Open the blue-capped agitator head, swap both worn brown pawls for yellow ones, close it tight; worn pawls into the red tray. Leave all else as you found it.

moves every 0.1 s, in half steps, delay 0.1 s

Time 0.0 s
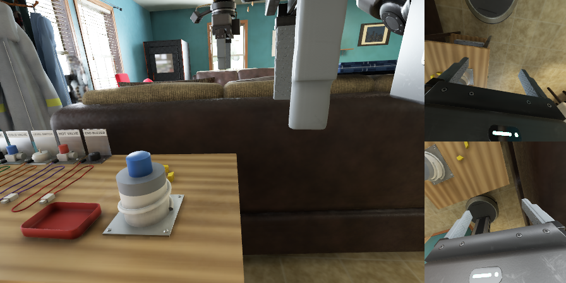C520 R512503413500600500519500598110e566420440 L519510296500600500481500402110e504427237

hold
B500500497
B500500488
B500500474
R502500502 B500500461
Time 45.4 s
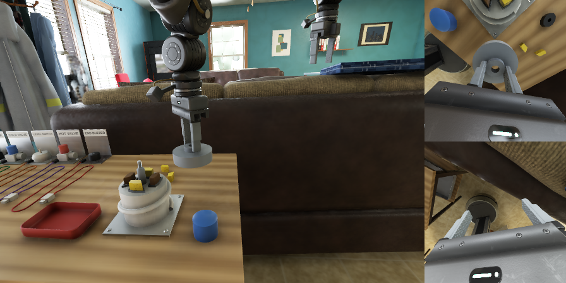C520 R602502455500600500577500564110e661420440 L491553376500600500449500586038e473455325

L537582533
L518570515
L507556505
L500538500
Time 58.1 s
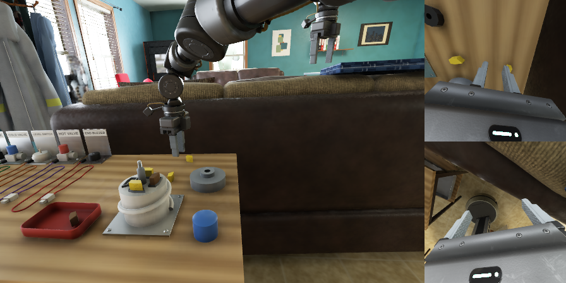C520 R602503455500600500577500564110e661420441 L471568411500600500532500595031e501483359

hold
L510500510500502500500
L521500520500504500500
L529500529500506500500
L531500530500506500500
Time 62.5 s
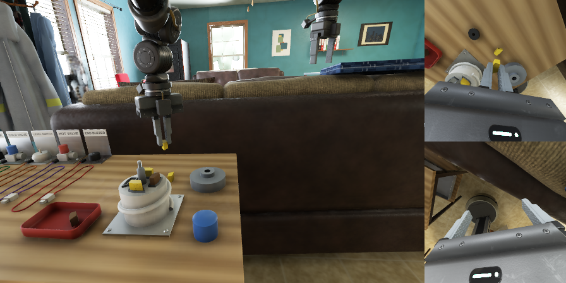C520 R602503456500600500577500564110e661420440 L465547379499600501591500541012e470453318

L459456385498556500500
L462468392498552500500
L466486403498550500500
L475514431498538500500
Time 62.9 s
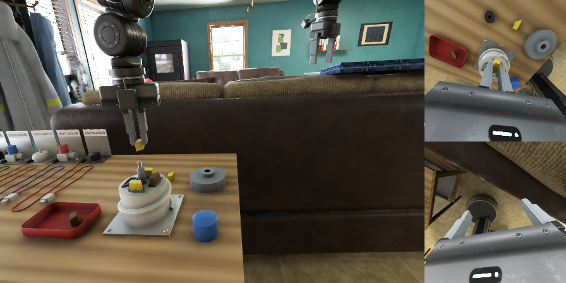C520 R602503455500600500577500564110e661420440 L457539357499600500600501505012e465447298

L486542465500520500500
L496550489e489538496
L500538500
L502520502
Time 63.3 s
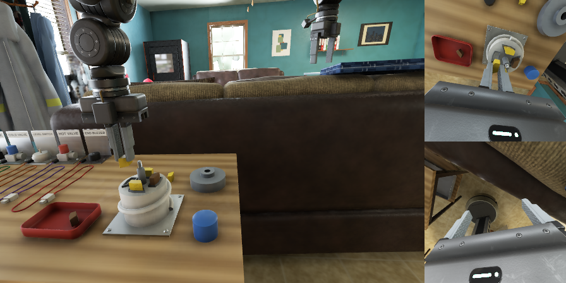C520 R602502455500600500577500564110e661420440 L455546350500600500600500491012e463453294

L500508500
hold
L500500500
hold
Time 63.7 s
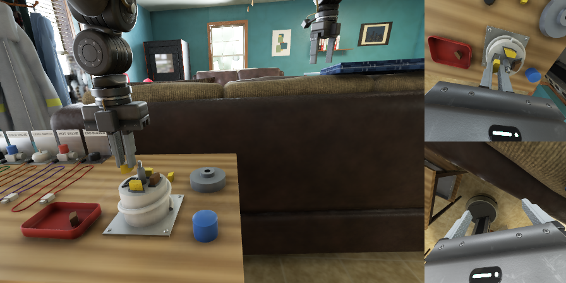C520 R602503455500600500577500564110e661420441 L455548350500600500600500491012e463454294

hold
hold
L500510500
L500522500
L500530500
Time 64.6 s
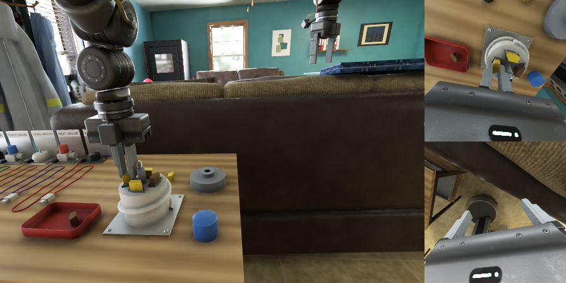C520 R602503455500600500577500564110e661420441 L455555350500600500600500492012e462458296

hold
hold
hold
hold
L500500500500500500510
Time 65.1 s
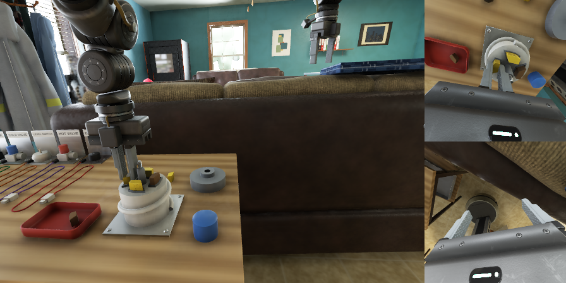C520 R602502455500600500577500564110e661420440 L455556350500600500600500492012e462459296

L500500500500500500506
hold
hold
L502492498
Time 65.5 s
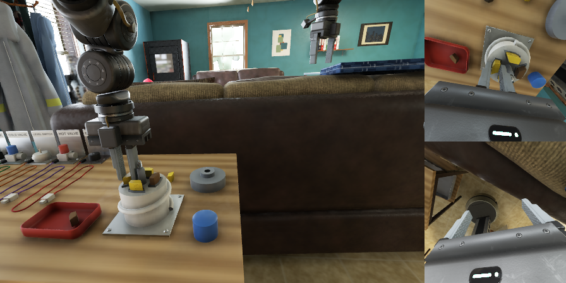C520 R602503455500600500577500564110e661420440 L454556350500600500600500492018e462459296

L502478500
L500456500
L502434500
L523430498
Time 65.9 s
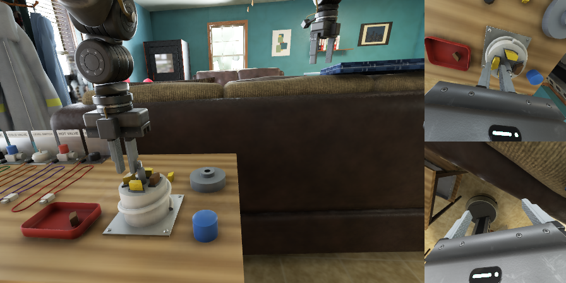C520 R602503455500600500577500564110e661420440 L455548350500600500600500492018e462455294

L555442497
L572478494
L566520495
L543550495
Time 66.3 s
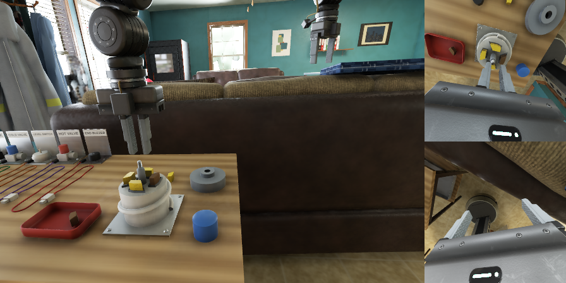C520 R602502455500600500577500564110e661420440 L466543349499600500600501491018e463452292

L520556499
L504548501
L500538500
L500526500
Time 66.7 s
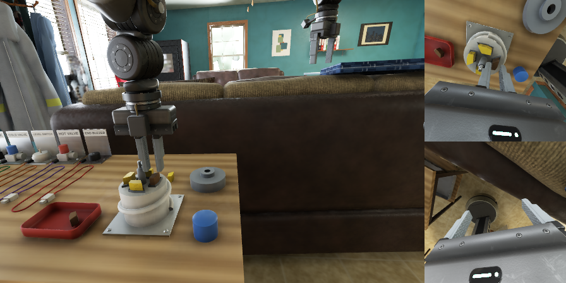C520 R602503455500600500577500564110e661420440 L469552349500600500600500492018e462457294

L500520500
L500514500e500500502
hold
L500502500
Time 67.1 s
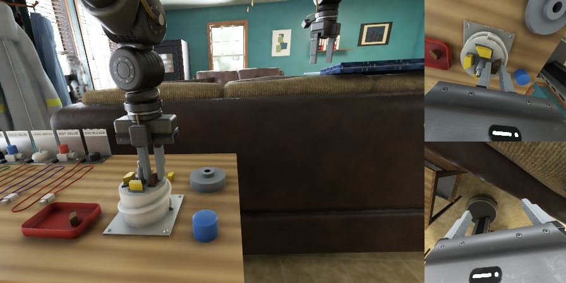C520 R602503455500600500577500564110e661420440 L469556349500600500600500491018e462458295

hold
L500500498500498500481
hold
L500500500
hold
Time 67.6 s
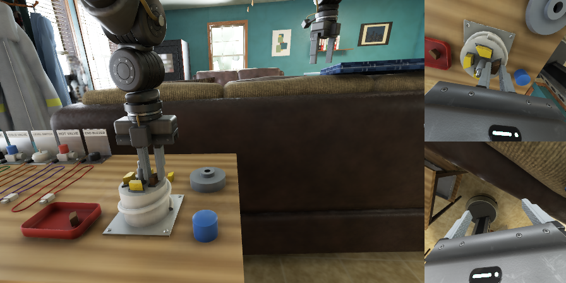C520 R602503455500600500577500564110e661420440 L469556349500600500600500492018e462458295

hold
hold
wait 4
L500484500
L500464500
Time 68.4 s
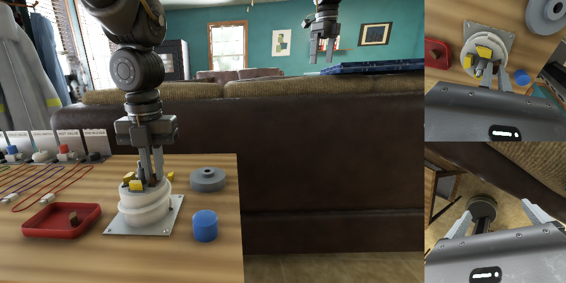C520 R602503455500600500577500564110e661420440 L469555349500600500600500492012e462458295

L500436500
L494420499
L464426496
L428450494498498500500
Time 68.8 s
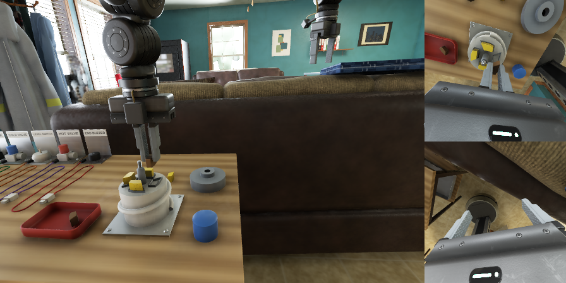C520 R602502455500600500577500564110e661420440 L466541349499600501600501492012e463451292

L398488491
L388524491500496500500
L388550489500496500500
L390564489500496502500e495536528
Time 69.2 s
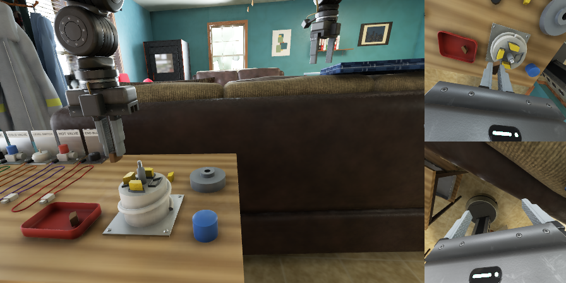C520 R602503455500600500577500564110e661420440 L446543347501600500600499495012e462454292

L394568490500496502500e496548536
L396568492e497562542
L404566494502496502500e501572551
L412562493e507570556
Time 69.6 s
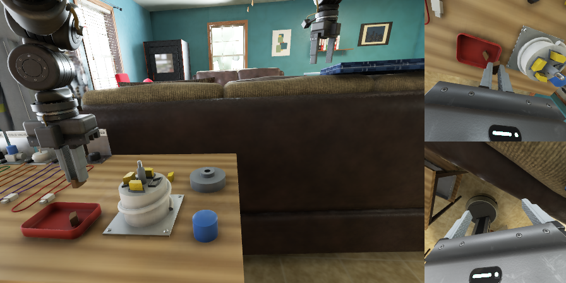C520 R602503455500600500577500564110e662420440 L425556345501600500600499497012e462465301

L428552494500498502500e512564563
L444538495500498502500
L462528498
L476516498
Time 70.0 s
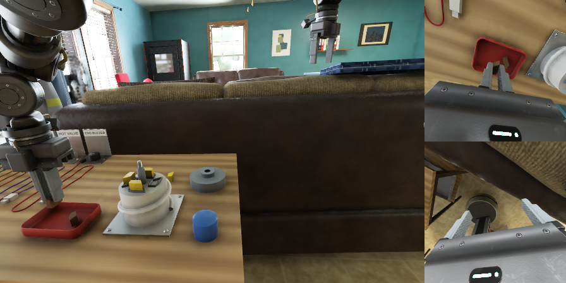C520 R602503456500600500577500564110e661420440 L413564344500600500600500499012e465476312

L488508500
L494502499
hold
hold
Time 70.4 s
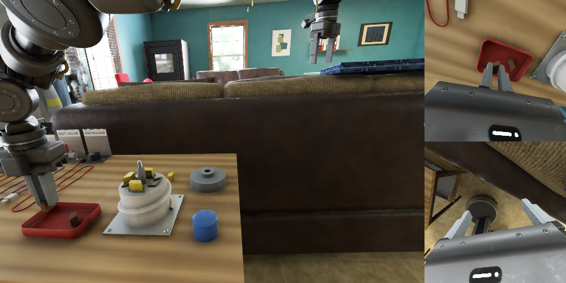C520 R602503455500600500577500564110e661420440 L412565344500600500600500499012e466478315

hold
L500516500
L498532500
L498542500
L498538500
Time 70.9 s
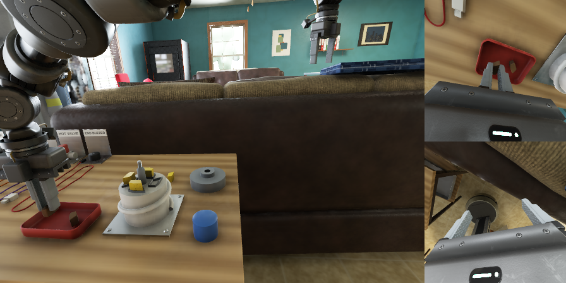C520 R602503455500600500577500564110e661420440 L412570344500600500600500499012e467482316

L500528500
L500520500500500500510
L500508500
L500504500
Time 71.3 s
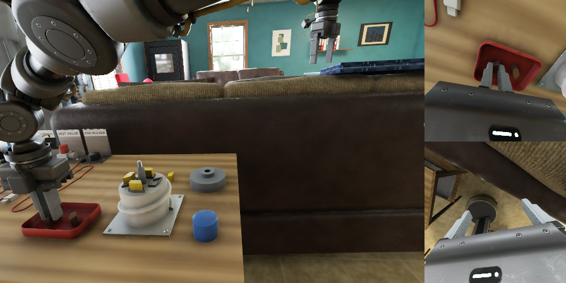C520 R602502455500600500577500564110e661420440 L411575344500600500600500499012e467486318

hold
hold
hold
hold
L502482500
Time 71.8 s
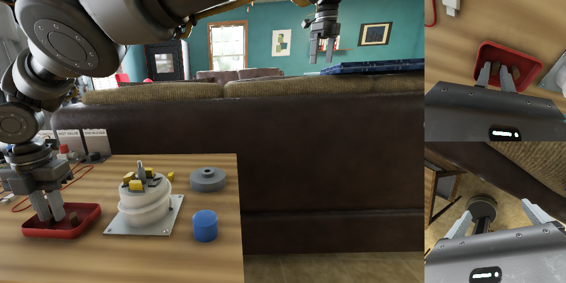C520 R602503455500600500577500564110e661420440 L411575344500600500600500499022e468486318

L506466503500500500509
L522450516
L542444529500498500500
L567446550
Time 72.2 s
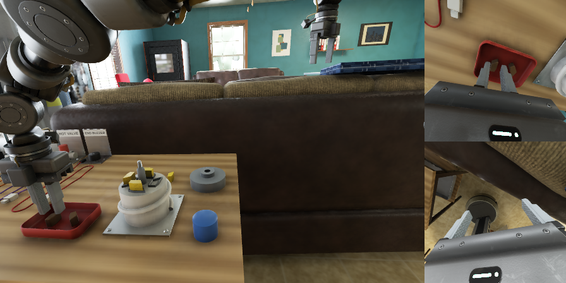C520 R602503455500600500577500564110e661420440 L414568346500600500600500499031e465477313

L587454563500498500500
L595460573500496500500
L597464573
L599470576
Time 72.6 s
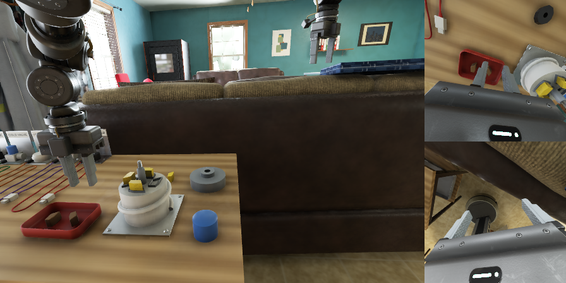C520 R602503455500600500577500564110e661420440 L430559359499600500600501501031e465469311

L599478574500498498500
L599500574500496498500
L595522571
L586542565498496500500
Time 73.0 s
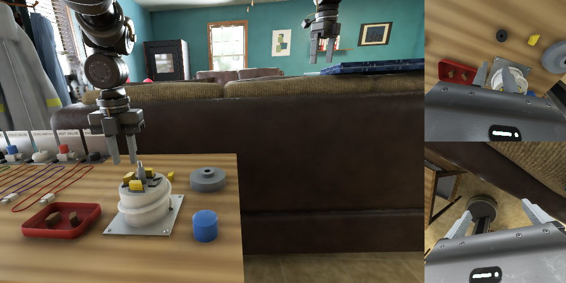C520 R602502455500600500577500564110e661420440 L450556374499600500600501503031e468468320

L575546557
L559544545500498500500
L549534535502498498500
L532524524
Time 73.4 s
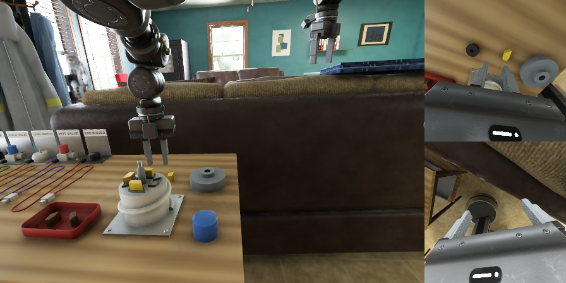C520 R602503456500600500577500564110e661420440 L464565384499600499600501505031e473474329

L520514516
L509506508
L504502503
hold
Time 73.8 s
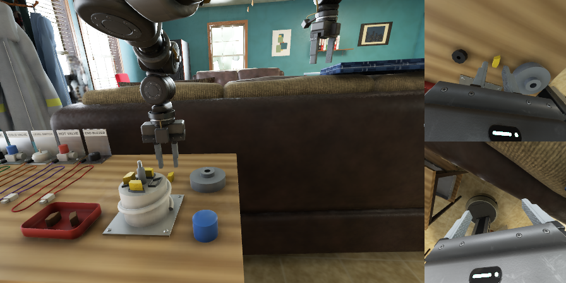C520 R602503456500600500577500564110e661420440 L468568387500600500600500506031e474476331

hold
hold
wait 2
L500512500500502500500
L502526500500504500500
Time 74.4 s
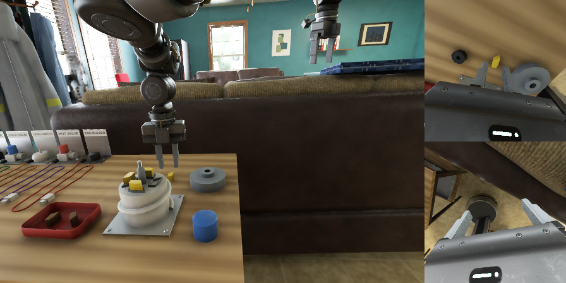C520 R602503455500600500577500564110e661420440 L468568387500600500600500505031e474476331

L502534500
L502532500500502500500
L500524500
L500516500
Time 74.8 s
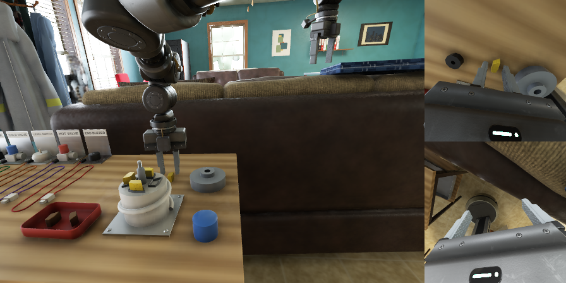C520 R602503456500600500577500564110e661420440 L468575387500600500600500503031e475480332

L500508500
hold
hold
L500500500500500500468
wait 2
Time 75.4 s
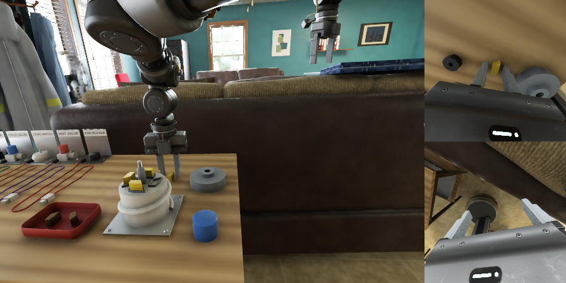C520 R602503455500600500577500564110e661420440 L468576387500600500600500503031e475481332

hold
hold
hold
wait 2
L500484500
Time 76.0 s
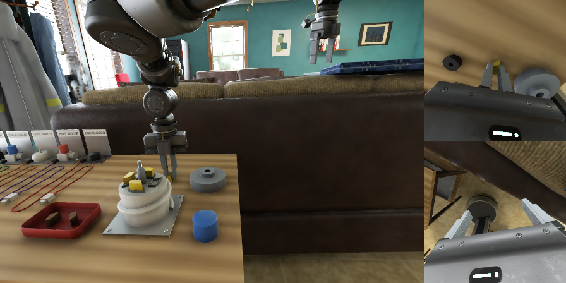C520 R602503455500600500577500564110e661420440 L468576387500600500600500503012e475481332

L500464498
L501438492
L501422480500502500500e482438473
L500414453500504500500e474426451
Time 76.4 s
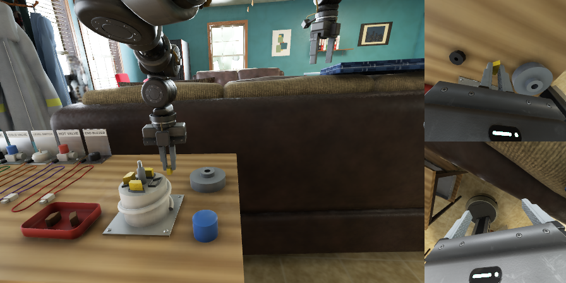C520 R602503456500600500577500564110e661420440 L468565386500600500600500503012e473473329

L500414427500508500500e468416428
L501418409498508500500e468420413
L500420403498508500500e472426404
L501424399498508498500e476440401
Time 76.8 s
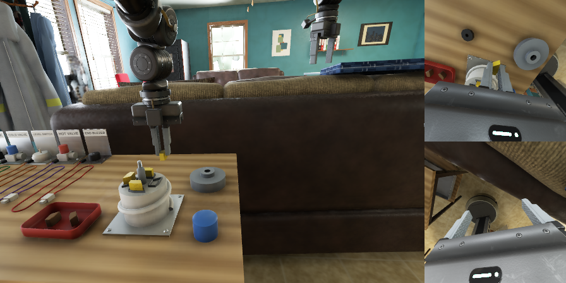C520 R602503455500600500577500564110e661420440 L468549370499600501600501498012e467458313

L501434401498508498500e483444400
L502462407498508498500e489458411
L501492421498508500500
L502526452
